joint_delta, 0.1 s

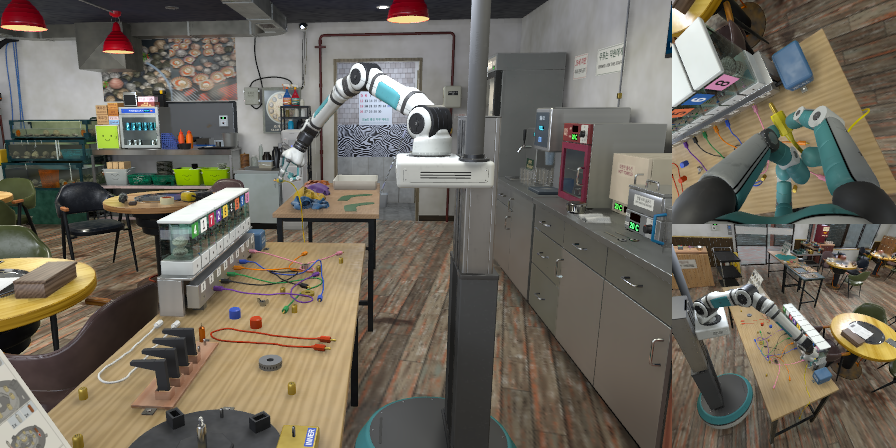R joints 46 56 68 37 43 101, 657 -465 1140, 51 8 -86, -85 -12 -51, 39, tips 0 28 100, 13 -1 144, 16 22 108, -16 22 109, -13 -2 144. Torso joints 919. Base. Camera 183 1751 1418, 10 -97 -21, -99 -11 -1

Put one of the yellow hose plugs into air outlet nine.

R487528532541440468499t500500500i485502492m500500500r500500500l514502491 B500500500
